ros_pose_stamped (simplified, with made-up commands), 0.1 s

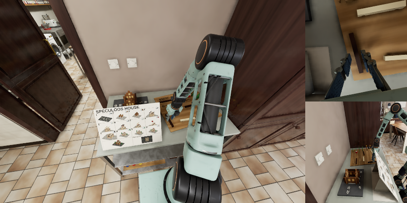R 478 -100 54, 17 4 -98, 20 -98 0, 33. Base. Camera 1 122 743, 71 -11 -70, -16 -99 0
pose: {position: {x: 0.4780, y: -0.1002, z: 0.0537}, orientation: {x: -0.991, y: -0.102, z: -0.087, w: 0.010}}
gripper: {position: 0.0333}
base: {forward: 0.0000, left: 0.0000, turn_left: 0.000}

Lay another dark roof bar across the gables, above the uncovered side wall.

pose: {position: {x: 0.4800, y: -0.1006, z: 0.0397}, orientation: {x: -0.991, y: -0.102, z: -0.088, w: 0.009}}
base: {forward: 0.0000, left: 0.0002, turn_left: 0.000}
